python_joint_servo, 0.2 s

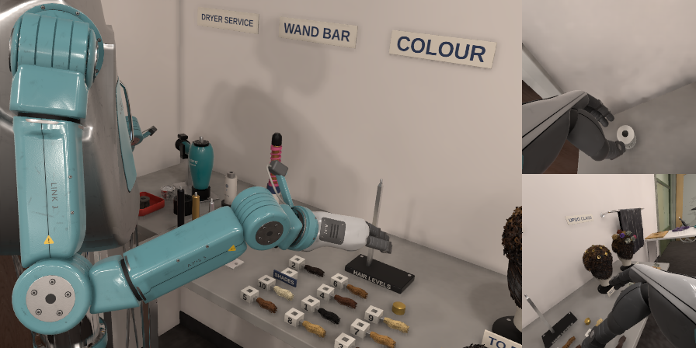R joints -5 21 9 119 36 -48 54, 478 -265 1037, 48 69 -55, 83 -55 4, 96, tips 15 -12 123, 21 106 124, 4 106 125. L joints -28 19 30 100 -11 -80 124, 139 606 826, 24 23 -94, 70 -72 1, 41, tips 15 -19 124, 21 -75 126, 4 -75 126. Torso joints 429. Base. Camera 98 -969 1447, 28 89 -36, 96 -28 5
right.servo_j([-0.095, 0.360, 0.153, 2.084, 0.635, -0.833, 0.935])
right.gripper.move(0.096)
right.move_thumb(0.015, -0.012, 0.123)
right.move_index(0.021, 0.106, 0.124)
right.move_middle(0.004, 0.106, 0.125)
left.servo_j([-0.495, 0.332, 0.519, 1.747, -0.192, -1.399, 2.160])
left.gripper.move(0.041)
left.move_thumb(0.015, -0.019, 0.124)
left.move_index(0.021, -0.075, 0.126)
left.move_middle(0.004, -0.075, 0.126)
torso.move(0.429)
base.move(0.000, 0.000, 0.000)

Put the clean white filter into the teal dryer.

left.servo_j([-0.491, 0.336, 0.526, 1.737, -0.191, -1.399, 2.159])
